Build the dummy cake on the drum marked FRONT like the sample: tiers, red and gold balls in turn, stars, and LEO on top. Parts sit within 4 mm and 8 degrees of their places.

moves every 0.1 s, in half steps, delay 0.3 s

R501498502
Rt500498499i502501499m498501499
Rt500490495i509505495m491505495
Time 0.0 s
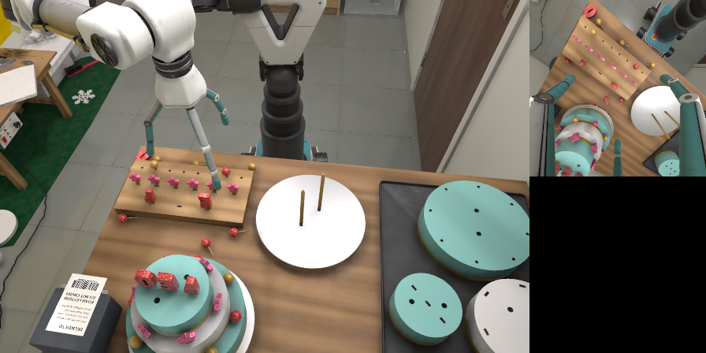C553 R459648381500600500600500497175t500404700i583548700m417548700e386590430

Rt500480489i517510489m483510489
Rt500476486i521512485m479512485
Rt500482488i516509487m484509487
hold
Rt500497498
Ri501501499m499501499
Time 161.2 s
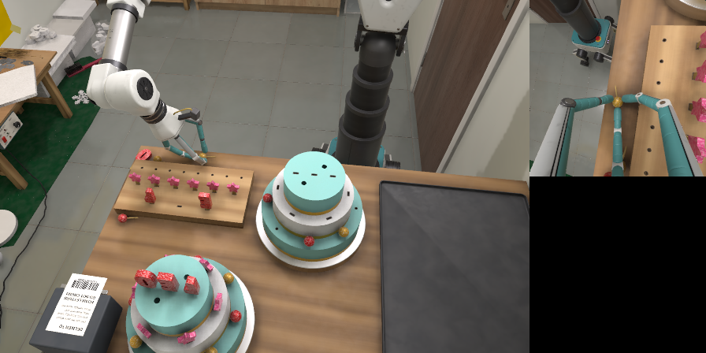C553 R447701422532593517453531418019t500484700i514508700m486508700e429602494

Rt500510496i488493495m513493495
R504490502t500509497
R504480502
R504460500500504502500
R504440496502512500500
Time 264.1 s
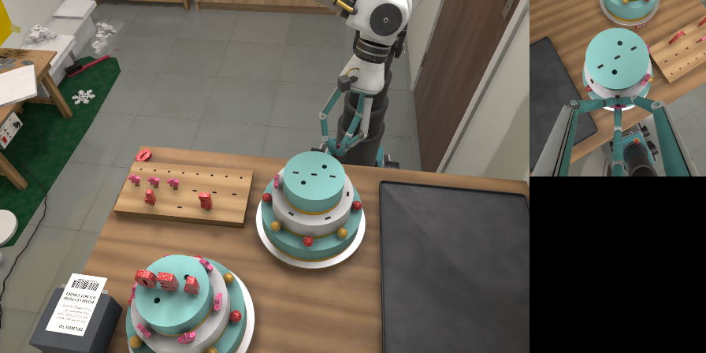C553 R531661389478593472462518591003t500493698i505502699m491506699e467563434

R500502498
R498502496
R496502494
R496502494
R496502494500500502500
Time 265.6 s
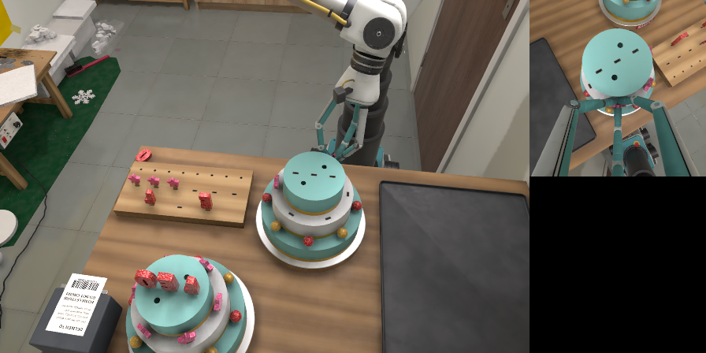C553 R528665386477593472462518591003t500493698i505502699m491506698e466565433

R502500502
hold
hold
hold
Ri491497496m511494496
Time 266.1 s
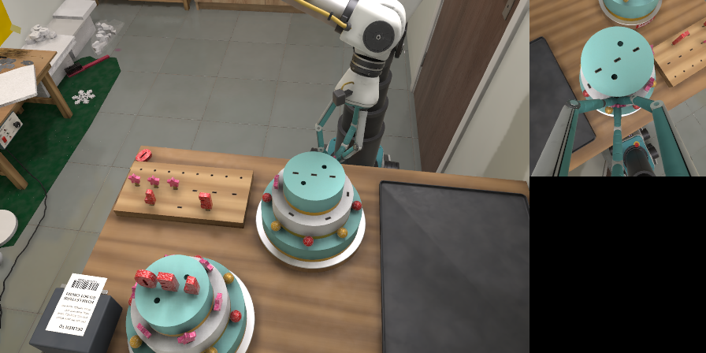C553 R528666386477593472462518591003t500492698i505501699m491505698e467566433

R504498504t500501499i497500498m506497498
Rt500491500i508506500m496503500
R506498506t500484501i515510501m489507501
Rt500484501i515511501m488508501
R506498506t500491501i510507501m491505501
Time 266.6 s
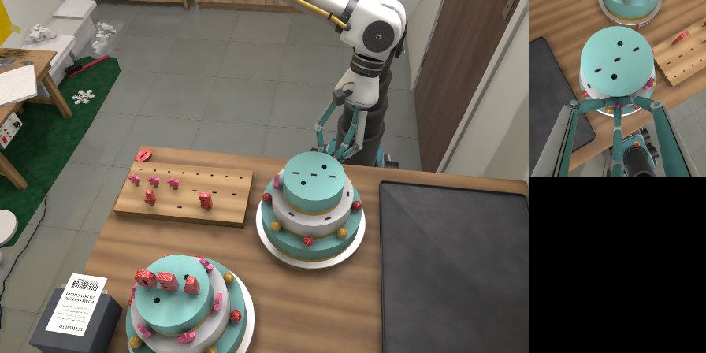C553 R528666387477593472462518591004t500491698i506501698m491505698e467566433

R506498504t500498500i503502500m497502500
R506498504
R506496504
R506496506
R506494506
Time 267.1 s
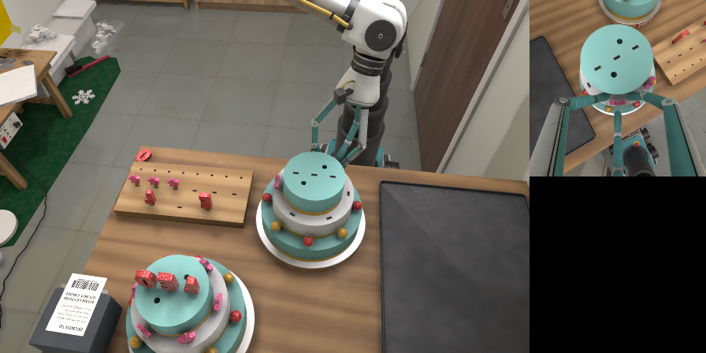C553 R529666387477593472462518591037t500475699i522512699m479513699e467566433

R506492506e500492504
R506488504
R506480506
R510464512500502500500
R510450520500504500500
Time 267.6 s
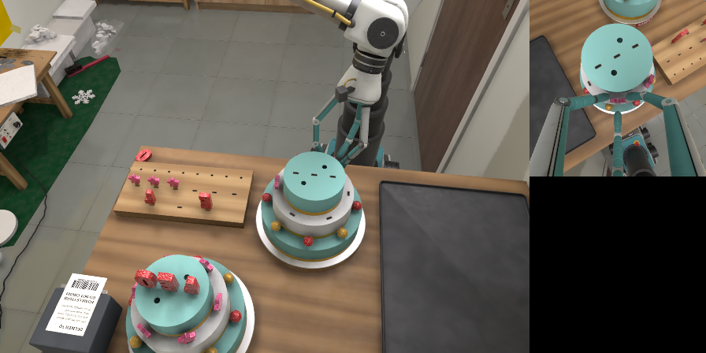C553 R530665388477593472462518591036t500475699i521512699m479513699e467565432

R496442530498512496500
R472442536498526490500
R430454539494552480500
R394468539492576472500e391512607
R366482537490594468500e381528627
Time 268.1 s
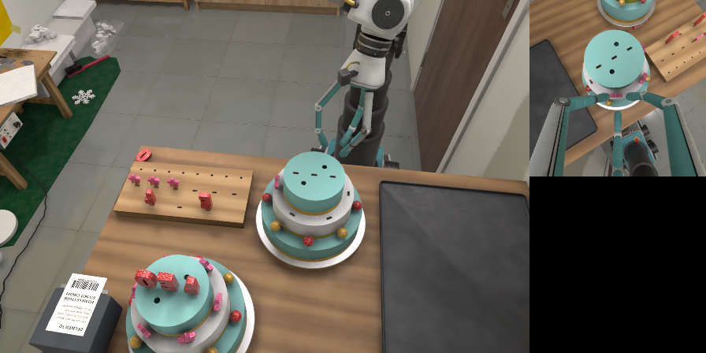C553 R530657391477593472465519592036t500475699i521512699m479513699e467561435

R354492533492604466500e383540639
R348500529494608468500e393554641
R348504523494610470500e411556637
R346508517496610472500e429558627
R348512509498610474500e443556615
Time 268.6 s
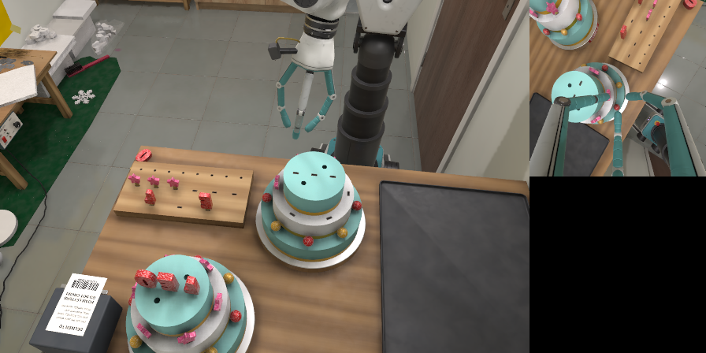C553 R509652398482596478517525595036t500475699i521512699m479513699e447563456

R350522501500610476500e457552596
R352532495500610478500e469548576
R354542487502612480500
R358552481504612482500
R362564477506612484500
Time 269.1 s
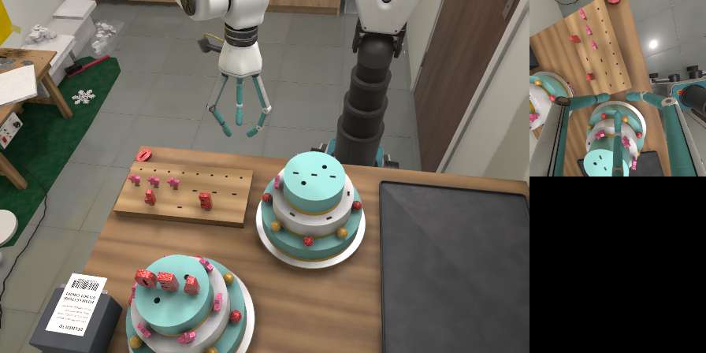C553 R475655402490599488588514546036t500475699i521512699m479513699e432574481

R368574473506610486500
R382584475506600490500
R400590479506586492500e502530474
R430588485504558496500e504524470
R460576492502534498500
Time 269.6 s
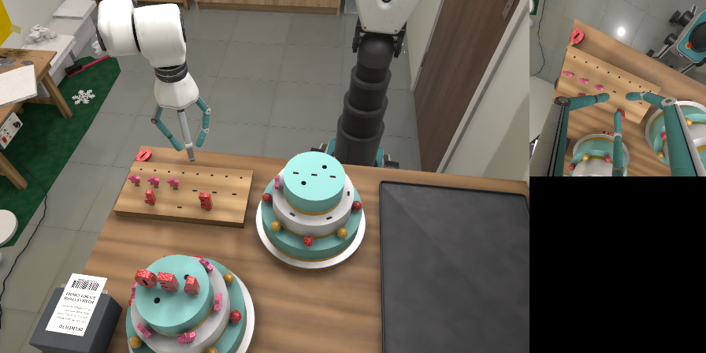C553 R446668398498600497595501469036t500475699i521512699m479513699e429582486

R484550496
R496524500498506502500
hold
hold
hold
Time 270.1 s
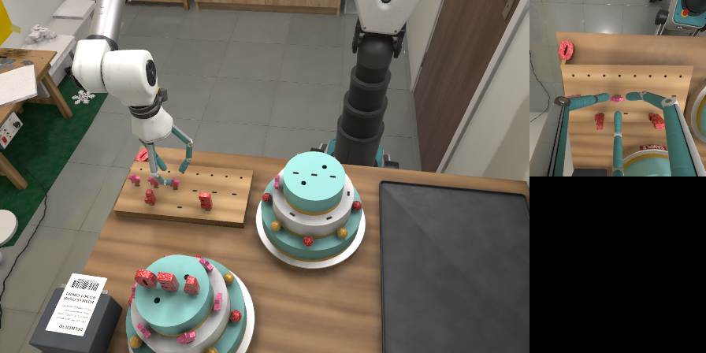C553 R435684395501600501580500440036t500475699i521512699m479513699e430587481

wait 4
R502506502498500500500t500504500i496498500m504498500
R502516504496500500500
R502526504t500504500i496498500m504498500
R502528504t500503499i496498499m503498499
R504524502t500507498i491495497m508495497
